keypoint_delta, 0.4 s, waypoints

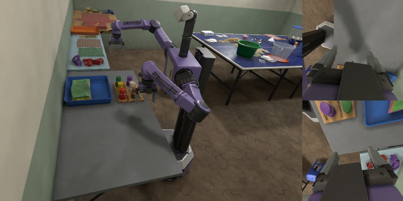R -226 599 1541, 0 100 0, -96 0 -29, 93. L 38 639 918, 0 100 0, -96 0 -29, 94. Base. Camera 1632, 6 57 82, 99 -11 0

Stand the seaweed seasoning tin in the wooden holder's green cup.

done
